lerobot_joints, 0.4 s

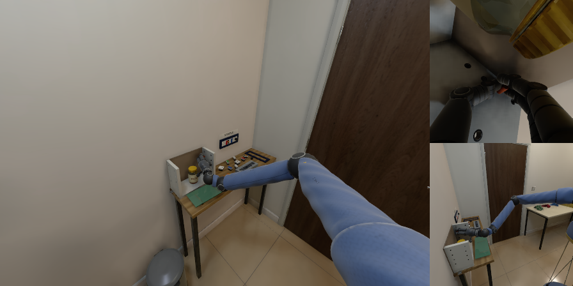R joints 80 36 -115 87 38 -54 43, 1098 -200 161, 100 -5 -4, 6 61 79, 0, tips 0 -10 175, 15 0 174, -15 16 179. Torso joints 706. Base. Camera 146 -29 735, 87 -25 -42, -27 -96 0
{"j1.pos": 79.6, "j2.pos": 35.7, "j3.pos": -114.9, "j4.pos": 86.9, "j5.pos": 37.6, "j6.pos": -53.6, "j7.pos": 43.4, "grip.pos": 0, "thumb_x.pos": 0.0, "thumb_y.pos": -10.3, "thumb_z.pos": 175.1, "index_x.pos": 15.2, "index_y.pos": 0.1, "index_z.pos": 173.6, "middle_x.pos": -15.2, "middle_y.pos": 16.4, "middle_z.pos": 178.6, "t1.pos": 705.6, "forward.pos": 0.0, "left.pos": 0.0, "turn_left.pos": 0.0}

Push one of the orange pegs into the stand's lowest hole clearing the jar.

{"j1.pos": 79.6, "j2.pos": 35.6, "j3.pos": -114.7, "j4.pos": 87.3, "j5.pos": 37.8, "j6.pos": -54.3, "j7.pos": 42.9, "grip.pos": 3, "thumb_x.pos": 0.0, "thumb_y.pos": -15.7, "thumb_z.pos": 175.3, "index_x.pos": 15.2, "index_y.pos": 4.8, "index_z.pos": 174.1, "middle_x.pos": -15.2, "middle_y.pos": 21.2, "middle_z.pos": 179.2, "t1.pos": 705.6, "forward.pos": 0.1, "left.pos": -0.1, "turn_left.pos": -0.1}
